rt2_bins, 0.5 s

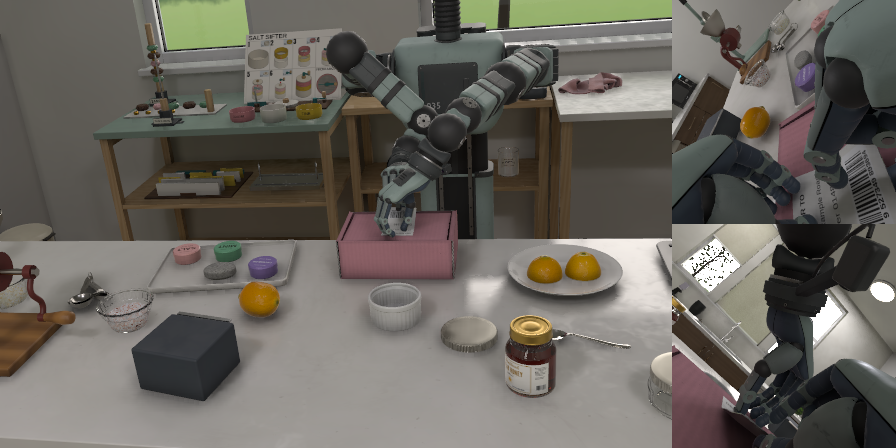R 609 -71 105, 71 1 -70, 70 -13 71, 5, tips 13 27 104, 13 53 105, 5 37 56, -8 35 50. L 672 -74 93, 3 -6 -100, -49 87 -6, 19, tips 13 -24 104, 17 -56 106, 4 -55 105, -10 -56 102. Base. Camera 1943 113 655, -90 -21 -39, -19 98 -10

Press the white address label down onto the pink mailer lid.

0 128 128 128 128 127 127 198 128 126 128 128 128 128 128 127 131 128 127 130 128 128 128 128 128 128 183 128 128 128 128 128 128 128 128 128 128 128 128 128 128 128
